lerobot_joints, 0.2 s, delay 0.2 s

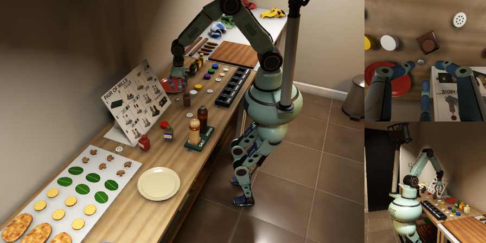R joints -1 27 106 0 41 -38, 472 9 106, 0 1 -100, 78 63 0, 49, tips 0 -32 147, 28 16 147, -28 16 146. Torso joints 294. Base. Camera 377 1540 1088, 4 -78 -63, -100 -4 -1
{"j1.pos": -0.9, "j2.pos": 26.7, "j3.pos": 105.8, "j4.pos": 0.3, "j5.pos": 41.0, "j6.pos": -38.2, "grip.pos": 34, "thumb_x.pos": 0.0, "thumb_y.pos": -32.5, "thumb_z.pos": 146.7, "index_x.pos": 27.8, "index_y.pos": 15.7, "index_z.pos": 146.8, "middle_x.pos": -28.0, "middle_y.pos": 16.4, "middle_z.pos": 146.4, "t1.pos": 294.3, "forward.pos": 0.0, "left.pos": 0.0, "turn_left.pos": 0.0}

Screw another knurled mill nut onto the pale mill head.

{"j1.pos": 1.8, "j2.pos": 31.6, "j3.pos": 104.0, "j4.pos": 0.4, "j5.pos": 37.7, "j6.pos": -40.8, "grip.pos": 35, "thumb_x.pos": 0.0, "thumb_y.pos": -33.1, "thumb_z.pos": 146.9, "index_x.pos": 28.1, "index_y.pos": 15.9, "index_z.pos": 146.9, "middle_x.pos": -28.3, "middle_y.pos": 16.5, "middle_z.pos": 146.5, "t1.pos": 294.3, "forward.pos": 0.1, "left.pos": 0.1, "turn_left.pos": 0.0}
